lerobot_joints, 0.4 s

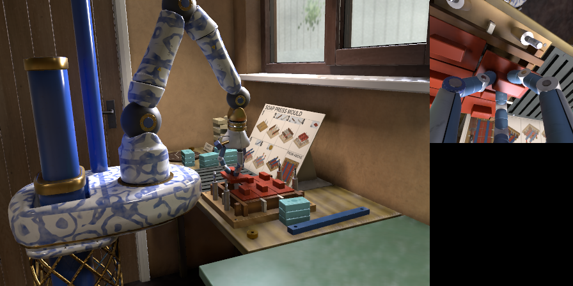R joints -12 18 -5 135 22 29 -101, 370 79 104, -2 15 -99, 4 99 15, 19, tips 0 -17 146, 16 9 146, -15 9 146. Torso joints 542. Base. Camera -98 -1037 468, 33 92 -21, 94 -35 -4
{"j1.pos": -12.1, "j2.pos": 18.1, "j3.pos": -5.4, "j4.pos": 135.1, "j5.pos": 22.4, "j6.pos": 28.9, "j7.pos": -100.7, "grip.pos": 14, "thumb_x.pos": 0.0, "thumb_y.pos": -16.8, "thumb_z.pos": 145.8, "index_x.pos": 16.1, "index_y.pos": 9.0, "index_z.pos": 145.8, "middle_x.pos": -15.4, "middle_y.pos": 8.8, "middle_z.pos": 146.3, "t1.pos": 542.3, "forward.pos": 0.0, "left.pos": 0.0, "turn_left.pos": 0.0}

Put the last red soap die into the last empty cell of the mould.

{"j1.pos": -11.5, "j2.pos": 18.8, "j3.pos": -4.5, "j4.pos": 135.6, "j5.pos": 23.1, "j6.pos": 28.1, "j7.pos": -102.4, "grip.pos": 3, "thumb_x.pos": 0.0, "thumb_y.pos": -5.8, "thumb_z.pos": 140.6, "index_x.pos": 0.4, "index_y.pos": 1.0, "index_z.pos": 137.1, "middle_x.pos": 1.3, "middle_y.pos": -0.1, "middle_z.pos": 136.7, "t1.pos": 542.3, "forward.pos": 0.0, "left.pos": 0.1, "turn_left.pos": 0.0}
